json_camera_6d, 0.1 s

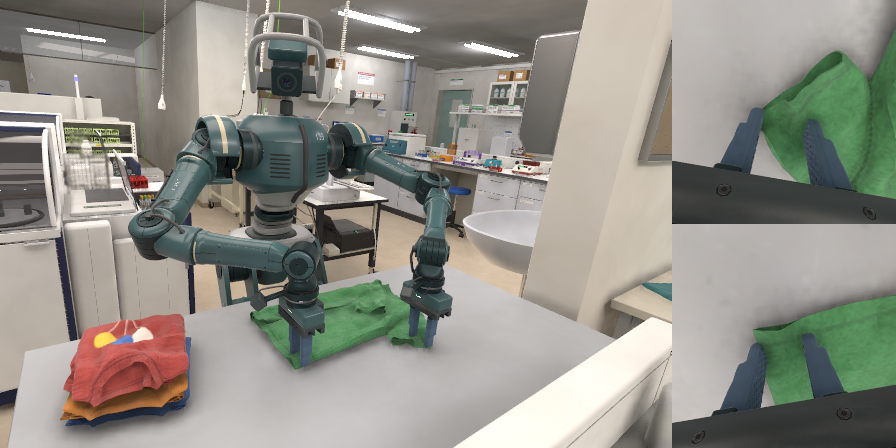R -75 268 773, -5 96 28, -55 -26 79, 33. L 197 260 869, -6 96 27, -55 -25 79, 38. Base. Camera 1292, 6 -96 -27
{"right": {"position": [-0.075, 0.268, 0.773], "rotation": [-0.831, 0.119, -0.543, -0.554, -0.259, 0.791], "gripper": 0.033}, "left": {"position": [0.197, 0.260, 0.869], "rotation": [-0.831, 0.101, -0.547, -0.553, -0.255, 0.793], "gripper": 0.038}, "base": [0.000, 0.000, 0.000]}

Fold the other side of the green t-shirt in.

{"right": {"position": [-0.074, 0.272, 0.774], "rotation": [-0.831, 0.119, -0.543, -0.554, -0.258, 0.791], "gripper": 0.033}, "left": {"position": [0.197, 0.264, 0.870], "rotation": [-0.831, 0.101, -0.547, -0.553, -0.255, 0.793], "gripper": 0.038}, "base": [0.000, 0.000, 0.000]}
